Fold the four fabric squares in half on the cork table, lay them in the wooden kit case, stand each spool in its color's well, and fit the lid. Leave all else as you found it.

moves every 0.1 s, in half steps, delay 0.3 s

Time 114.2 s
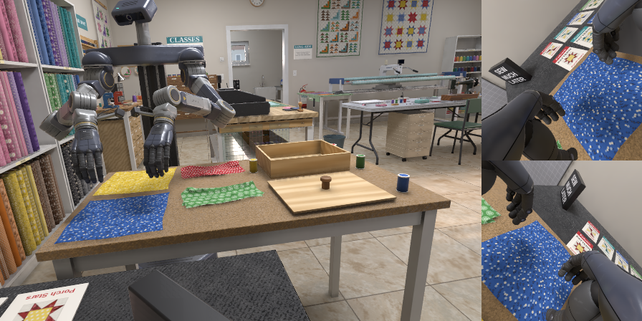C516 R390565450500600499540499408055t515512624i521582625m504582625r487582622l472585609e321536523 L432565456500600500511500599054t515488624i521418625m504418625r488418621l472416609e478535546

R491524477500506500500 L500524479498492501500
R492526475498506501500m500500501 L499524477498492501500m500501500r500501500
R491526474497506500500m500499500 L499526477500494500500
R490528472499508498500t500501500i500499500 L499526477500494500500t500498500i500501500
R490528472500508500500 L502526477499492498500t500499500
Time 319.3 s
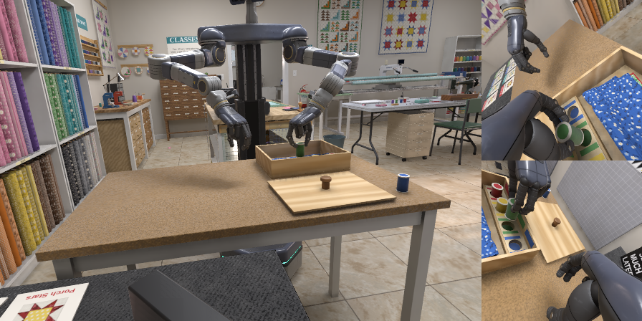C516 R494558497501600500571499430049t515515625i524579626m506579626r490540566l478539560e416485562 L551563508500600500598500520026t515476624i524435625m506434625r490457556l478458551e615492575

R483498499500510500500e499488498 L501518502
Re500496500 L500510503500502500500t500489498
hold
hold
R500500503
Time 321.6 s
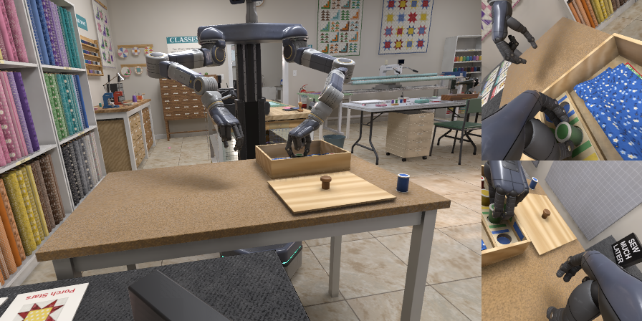C516 R488558496501600500563499423049t515515625i524579626m506579626r490540566l478539560e414483564 L550573508500600500599500516026t514476624i524435625m506434625r490457556l478458551e610499574

hold
hold
hold
hold
hold
hold
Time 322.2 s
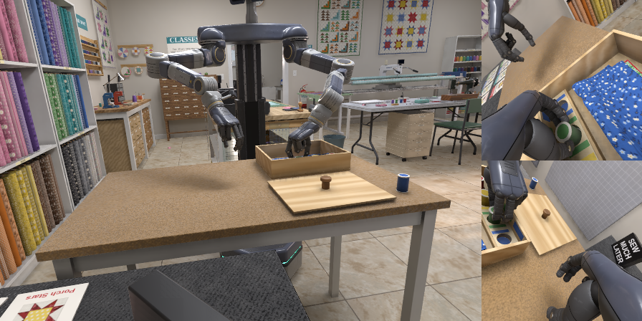C516 R488558496501600500563499423049t515515625i524579626m506579626r490540566l478539560e413484564 L550575508500600500599500516026t514476624i524435626m506434625r490457556l478458551e609499574

hold
Lt501495499i500503499m500502499
Lt501500500i500501500m500501500
Lt500502500i500498500m500498500
Lt500502500i500497500m500497500
Lt500503500i500496500m500496500
Lt500504500i500493500m500495500r500501502l500501501
L501500504t500501500r500503503l501503503
Lr500502506l500501504
Lr500501504l500500505
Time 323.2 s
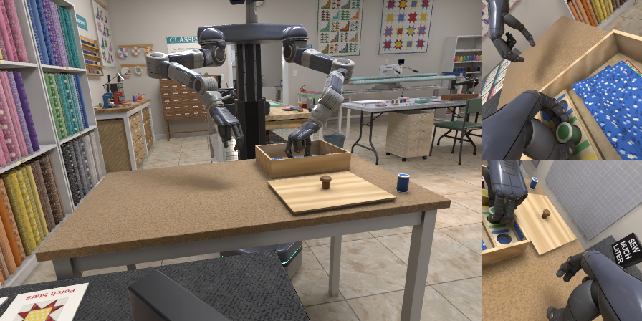C516 R488558496501600500563499423049t515515625i524579626m506579626r490540566l478539560e413484564 L550575508500600500599500516032t515479624i524432626m506431625r490457556l478458551e609499574

L500498503r500500503l501501504
Li500501499r500500502l501501504
Lr500500502l501501503
Lr500500502
Lr500500502
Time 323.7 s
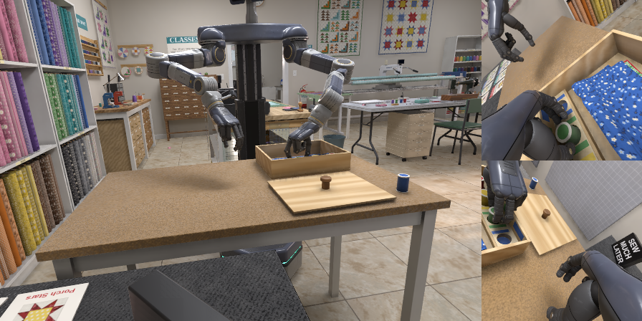C516 R488558496501600500563499423049t515515625i524579626m506579626r490540566l478539560e413484564 L550576508500600500599500516038t515480624i524426626m506427625r490460562l478460557e609499574

Lr500500502
R500496503 L500494503
R497492505 L500486503500498500500
R494488505 L501478502500496500500i500499500m500499500
R493486504 L503472503500496500500
R493486504 L503470503500496500500t500501500
R491484505 L501470502500494500500
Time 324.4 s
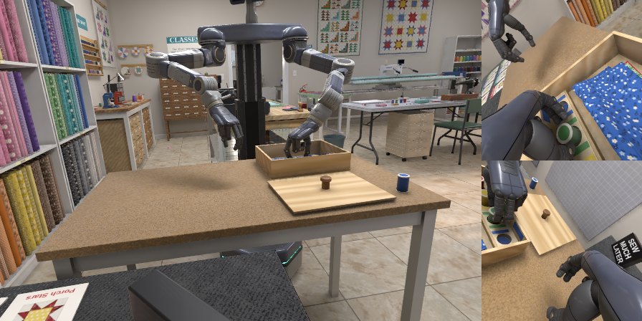C516 R488557496501600500563499423049t515515625i524579626m506579626r490540566l478539560e413483564 L550575508500600500599500516038t515480624i524427625m506427625r490460566l479461560e610499574

R491482505 L503468500500492500500i500499500m500499500e511480501
R490482503 L504468502498490501500e515478503
R488482505 L506470500498484501500t500501500
R488480505 L510470497500476500500
R488480505 L516470491500468500500t500502500i500499500m500499500
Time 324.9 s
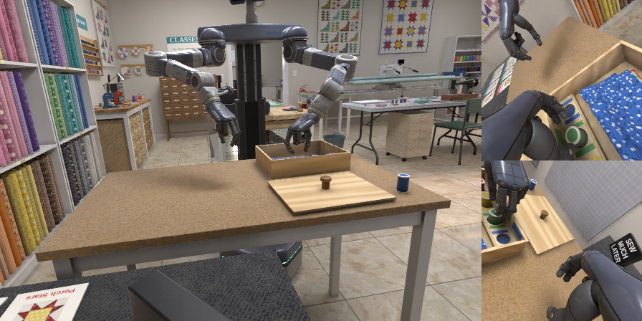C516 R486553497501600500563499423049t515515625i524579626m506579626r490540566l478539560e411481566 L551567508500600500598500522039t515481624i524426625m506426625r490460566l479461560e614494575

R488480505e494484505 L522470486500466500500
R488478505 L530470480500466500500i500498500m500498500
R488478505 L538470473500464500500e511462501
R487480503 L544470468500464500500t500501500i500498500m500498500e510464502
R485480504 L548472464500464500500e506472500
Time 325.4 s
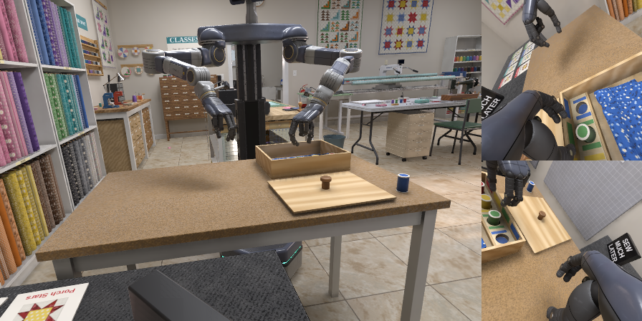C516 R482549497501600500563499423049t515515625i524579626m506579626r490540566l478539560e409478569 L553559506500600500591500541042t515482624i524425625m506425625r490460566l479461560e619487577

R487480506 L554474459500464500500t500502500e502478499
R488480505 L560476457500466500500e498482494
R490480503 L563478454499468498500t501502500i500499500m500499500e495484494
R488482505 L564480451499468498500e492492494
R488482505 L564480451498470501500i500498500m500498500e488492489
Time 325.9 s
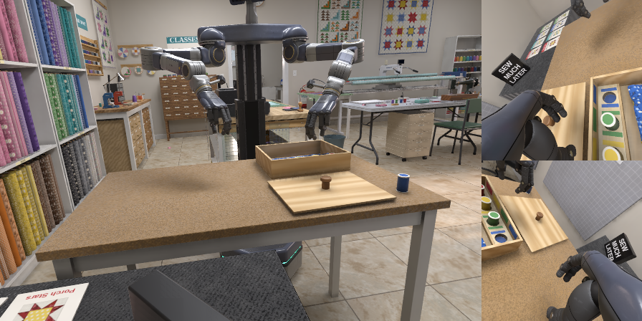C516 R478543498501600500563499423049t515515625i524579626m506579626r490540566l478539560e406476572 L566551496500600500570500572046t514483624i524423625m506422625r490460566l479461560e622479578

R490484506 L563484454500472500500t500501500
R491484505 L562484453499474498500t500501500
R493484504 L559486455499476498500
R491486502 L554490459500478500500t500501500
R493488504 L550492463500480500500
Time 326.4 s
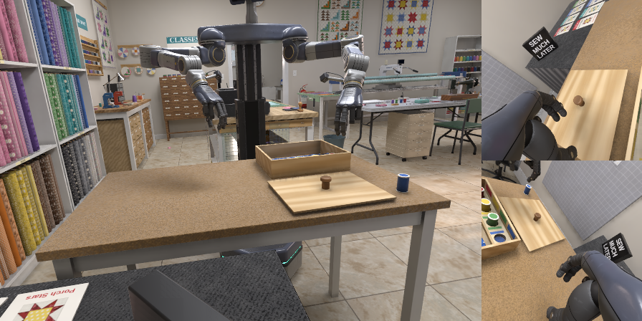C516 R475538498501600500563499423049t515515625i524579626m506579626r490540566l478539560e404474574 L584546482500600500546500589049t515485624i524421625m506420625r490460566l479461560e620475576

R494492502 L535494473497486500500
L516496491499494498500
hold
hold
R503498503 L500498503
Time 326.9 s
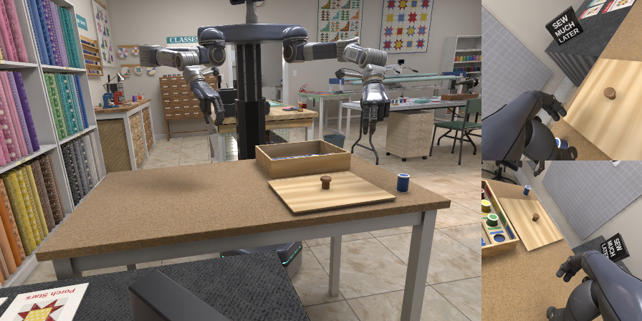C516 R473535499501600500563499423049t515515625i524579626m506579626r490540566l478539560e403473576 L597544471500600500529500596051t515486624i524421625m506420625r490460566l479461560e614478571

hold
hold
R500498503 B503503500
B512512501
B523523501
B531531501
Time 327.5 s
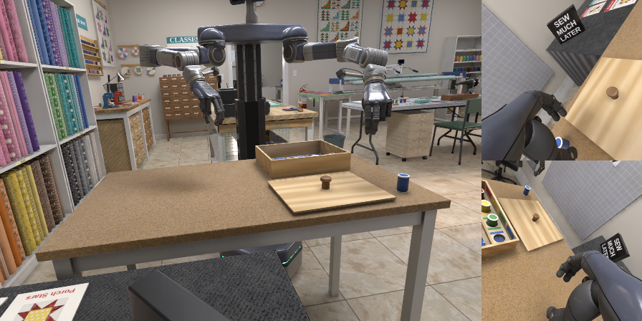C516 R473535499501600500563499423049t515515625i524579626m506579626r490540566l478539560e403473576 L598544470501600500527500596051t515486624i524421625m506420625r490460566l479461560e614477571

B534534501
R507500499501500502500 B530530502
B520520501
hold
hold
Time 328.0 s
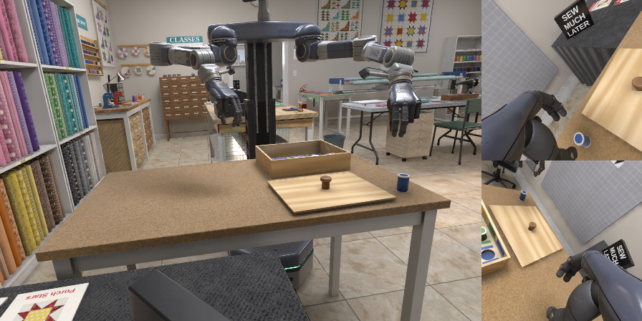C516 R491536486500600500564500423049t515515625i524579626m506579626r490540566l478539560e418473564 L616545458500600501527499596051t515486624i524421625m506420625r490460566l479461560e628478561

hold
hold
hold
hold
hold
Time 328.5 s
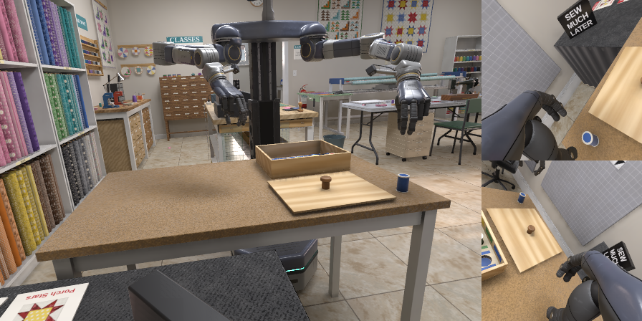C516 R492535485501600500564499423049t515515625i524579626m506579626r490540566l478539560e423472562 L617542457501600500527500596051t515486624i524421625m506420625r490460566l479461560e635477558

hold
hold
hold
R501500502 L500500503
R503510500e503512495 L501512502e493514495
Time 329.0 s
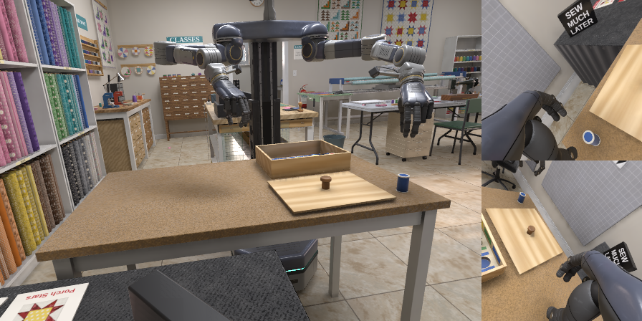C516 R494535484500600500564500423049t515515625i524579626m506579626r490540566l478539560e424472561 L619544456500600500527500596051t515486624i524421625m506420625r490460566l479461560e634477557

R503526500e502528496 L501526502e495530497
R501540502e502542496 L500538503e495544497
R500548503e502548496 L498548504e493548495
R500542503e502544496 L498544504e495546497
R500542503e502544496 L500542503e495548497
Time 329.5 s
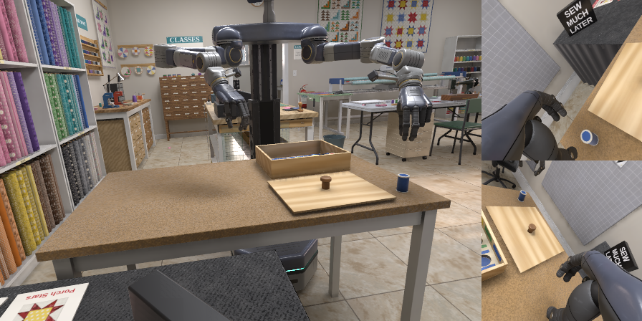C516 R494538484500600500564500423049t515515625i524579626m506579626r490540566l478539560e424475561 L619547456500600500527500596051t515486624i524421625m506420625r490460566l479461560e634480557

R500542503e502546496 L501542504e495546494
R500542503e502544496 L501542504e495546497
R501534502e502538496 L500534503e495540497
R501528502e502534496 L500528503e496534498
R500518503e502528496 L500518503e497530497
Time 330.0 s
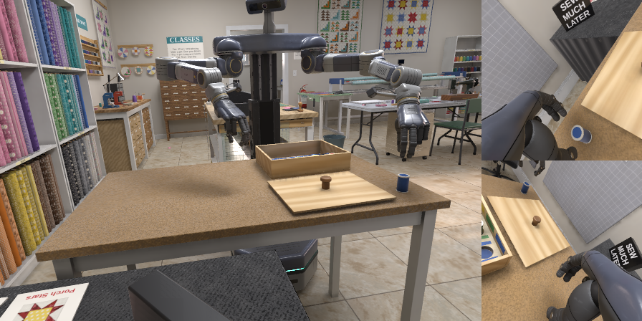C516 R494551484500600500564500423049t515515625i524579626m506579626r490540566l478539560e424487561 L618560456501600500527500596051t515486624i524421625m506420625r490460566l479461560e634492557

R500506503
hold
hold
hold
hold
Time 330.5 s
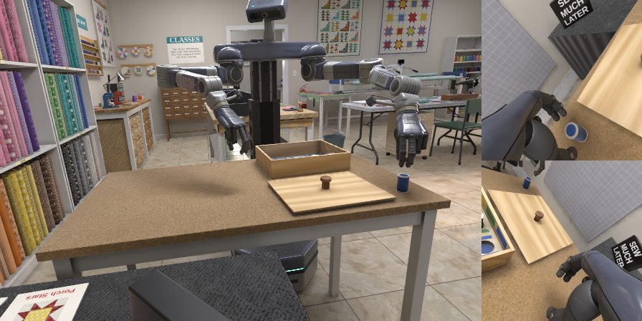C516 R494558484500600500564500423049t515515625i524579626m506579626r490540566l478539560e424495561 L618566456501600500527500596051t515486624i524421625m506420625r490460566l479461560e634500557

L500508497
L499518493
L498524488
L501526489t500499500m500501500
L499526493i500501500
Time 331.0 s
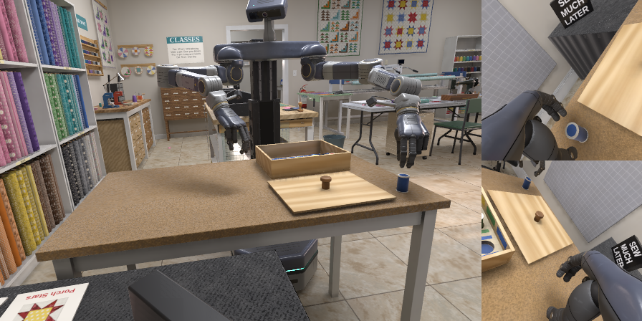C516 R494558484500600500564500423049t515515625i524579626m506579626r490540566l478539560e424495561 L619567456501600500527500596051t515486624i524421625m506420625r490460566l479461560e633501557

L500524497498500501500i500500501
L501522502t500495500i500502501m500502500r500500499l500500499
L501520504t500497500i500503500m500503500r500499500l501500500
L501516504t500496500l500500499
L500510503500500500500t500501500i500501500m501500500r500500501l500500501
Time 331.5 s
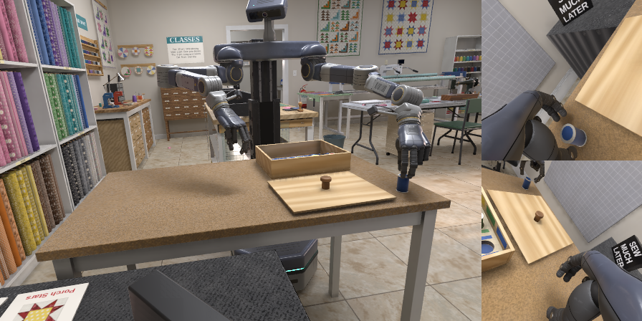C516 R494558484500600500564500423049t515515625i524579626m506579626r490540566l478539560e424495561 L618574453500600500527500596050t515486624i524421625m506421625r490460566l479461560e627507553

L498506504t500501500m501500500
Lt500501500
hold
Lm499500500
hold
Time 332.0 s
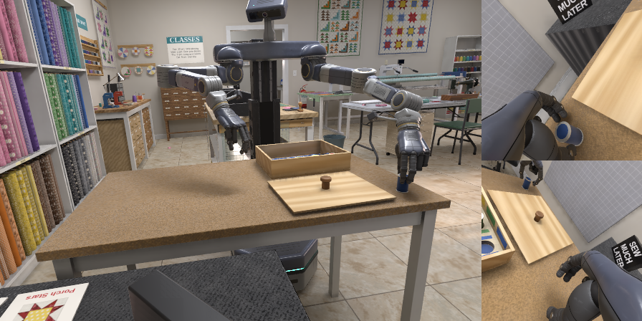C516 R494558484500600500564500423049t515515625i524579626m506579626r490540566l478539560e424495561 L618578453500600500527500596044t515483624i524423626m507423625r490460566l479461560e625509553

hold
Lt500495500i500506500m500505500
hold
Lt500495500i500506500m500505500
Lt500496500i500506500m500505500
Lt500496500i500506500m500505500
Lt500496500i500506500m500505500
Lt499500500m500505500
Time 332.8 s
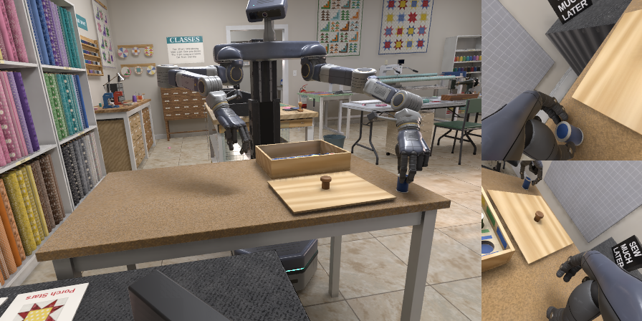C516 R494558484500600500564500423049t515515625i524579626m506579626r490540566l478539560e424495561 L619578453500600500527500596035t515478624i524429626m506428625r490460566l479461560e625509553

Lt500497499i499503499m500501499l500500499
Lt501491498i499504498m500502498r500500498l500500498
Lt501487497i499504498m500503498r500500497l501500497
Lr500500497
Lt501490498i499505499m500504499r500500497l501499497
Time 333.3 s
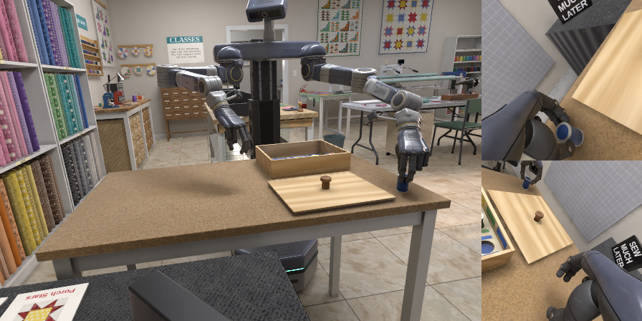C516 R494558484500600500564500423049t515515625i524579626m506579626r490540566l478539560e424495561 L618578453500600500527500596028t515478625i524435626m506434626r490460566l479461560e625509553

Li499506499r500500497
Lr500500497l500500498
Lr500500497l500500498
L500494506
L500486506500502500500r500499497l500499498
